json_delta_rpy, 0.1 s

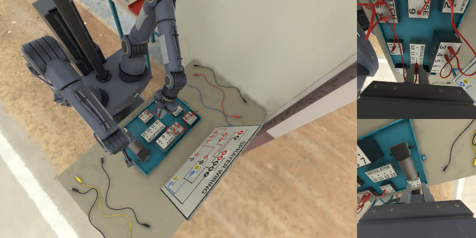R 406 -185 165, -25 5 -97, -21 -98 0, 26. L 423 32 161, -2 -41 -91, 100 -5 0, 10. Base. Camera 689 -186 946, -22 31 -93, 73 68 5

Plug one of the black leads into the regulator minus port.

{"right": {"position": {"x": 1.8, "y": -7.0, "z": -9.9}, "rotation": {"roll": 0.5, "pitch": 2.4, "yaw": -3.0}}, "left": {"position": {"x": 0.4, "y": -0.7, "z": -15.8}, "rotation": {"roll": -2.6, "pitch": -0.1, "yaw": 1.0}, "grip": 0.00}}
